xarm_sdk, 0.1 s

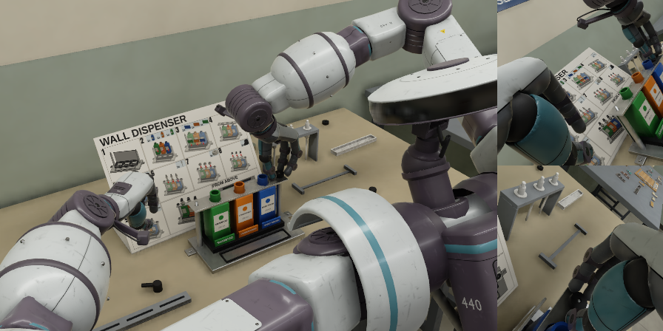R 624 24 957, 0 0 -100, 30 -95 0, 22, tips 22 38 153, 35 81 155, 9 81 155. L 515 389 1013, 40 -30 -87, -68 54 -50, 4, tips 21 -41 153, 24 -76 155, 8 -54 93. Base. Camera -383 575 1671, 77 -36 -52, -43 -90 -2
right.set_servo_cartesian([624.0, 23.6, 957.0, 179.7, 0.0, 17.3])
right.set_gripper_position(158)
right.move_thumb(21.9, 38.3, 153.0)
right.move_index(34.5, 80.6, 155.0)
right.move_middle(8.9, 81.0, 154.9)
left.set_servo_cartesian([514.7, 388.6, 1013.4, -150.1, 0.5, -127.9])
left.set_gripper_position(30)
left.move_thumb(21.1, -40.6, 153.0)
left.move_index(23.5, -76.2, 155.4)
left.move_middle(8.0, -54.3, 92.6)
base.move(0.0, 0.0, 0.0)

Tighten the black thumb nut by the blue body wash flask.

right.set_servo_cartesian([623.4, 23.5, 957.0, 179.7, 0.0, 17.3])
right.set_gripper_position(220)
right.move_thumb(22.0, 33.2, 153.0)
right.move_index(33.9, 84.3, 154.0)
right.move_middle(8.9, 84.8, 153.9)
left.set_servo_cartesian([514.5, 388.7, 1013.5, -150.1, 0.5, -127.9])
left.set_gripper_position(31)
left.move_thumb(21.3, -41.1, 153.0)
left.move_index(23.4, -76.0, 155.3)
left.move_middle(8.0, -54.3, 92.7)
base.move(0.2, 0.0, 0.0)
